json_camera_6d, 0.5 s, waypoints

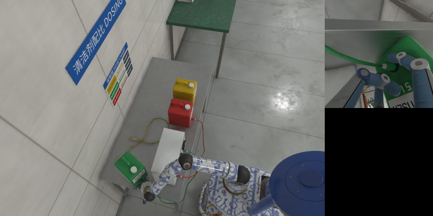R -121 551 1685, -17 4 98, -73 -68 -10, 41, tips 0 28 101, 26 14 145, -25 14 145. Base. Camera 2559, -8 -52 -85
{"arm": {"position": [-0.121, 0.551, 1.685], "rotation": [-0.662, 0.735, -0.148, -0.730, -0.677, -0.095], "gripper": 0.041, "thumb": [0.000, 0.028, 0.101], "index": [0.026, 0.014, 0.145], "middle": [-0.025, 0.014, 0.145]}, "base": [0.000, 0.000, 0.000]}

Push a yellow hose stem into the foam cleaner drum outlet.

{"arm": {"position": [-0.118, 0.552, 1.660], "rotation": [-0.652, 0.741, -0.162, -0.735, -0.670, -0.103], "gripper": 0.046, "thumb": [0.000, 0.028, 0.102], "index": [0.028, 0.016, 0.146], "middle": [-0.027, 0.016, 0.146]}, "base": [0.000, 0.000, 0.000]}
